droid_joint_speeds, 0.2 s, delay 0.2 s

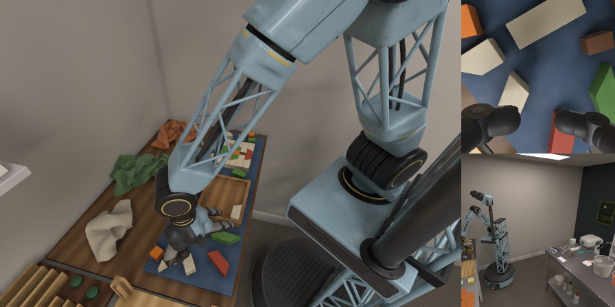R joints -73 30 -9 121 4 33 149, 291 484 71, 1 -7 -100, 6 -100 7, 30, tips 0 -28 158, 30 124 157, 0 25 160, -30 125 157. Torso joints 514. Camera 16 605 687, 56 -51 -65, -66 -75 3

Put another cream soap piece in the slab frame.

[-0.13, 0.08, -0.15, -0.07, 0.20, 0.05, 0.14, 0.80, 0.000, 0.000, 0.000, 0.000, 0.000, 0.000, 0.000, 0.000, 0.000, 0.000, 0.000, 0.000, -0.003]
